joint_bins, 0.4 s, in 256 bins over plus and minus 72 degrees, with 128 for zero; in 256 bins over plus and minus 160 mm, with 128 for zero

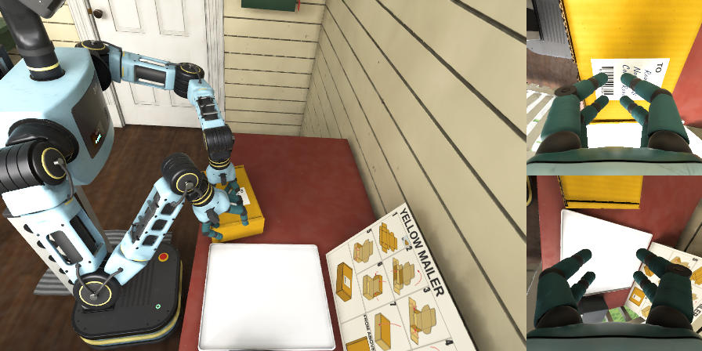R joints 14 25 -4 135 30 -115 15, 446 -236 973, 44 7 -89, 88 16 45, 58, tips 18 -37 131, 19 37 131, -19 37 131, -19 -37 131. L joints 77 5 -90 85 75 -88 -91, 434 -59 888, 4 1 -100, 99 16 4, 16, tips 19 16 131, 19 -16 132, -19 -16 132, -19 16 131. Torso joints 698. Base. Camera 419 -695 1594, 15 70 -69, 99 -14 8

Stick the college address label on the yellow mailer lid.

134 160 135 119 166 131 137 255 128 112 128 128 144 128 128 144 128 128 112 128 125 128 125 128 125 131 129 36 128 128 128 128 128 128 128 128 128 128 128 128 128 128 128 128
